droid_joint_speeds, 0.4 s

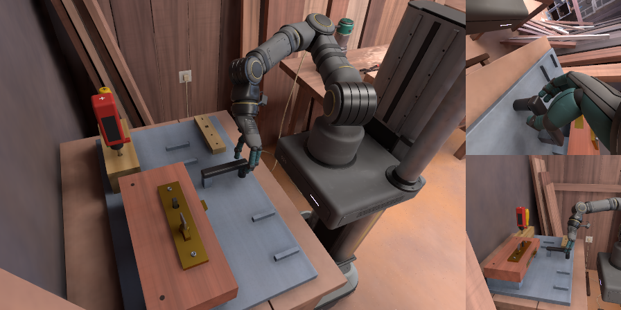R joints 109 75 101 139 -43 56 -76, 334 -10 909, 29 1 -96, -2 100 0, 37, tips 13 14 104, 18 64 105, 3 64 105. Torso joints 511. Base. Camera 590 432 1420, -33 -64 -69, -92 40 7

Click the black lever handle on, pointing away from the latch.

[0.00, 0.00, 0.00, 0.00, 0.00, 0.00, 0.00, 0.65, 0.000, 0.013, 0.000, 0.000, -0.010, 0.000, 0.000, -0.010, 0.000, 0.000, 0.000, 0.000, 0.000]
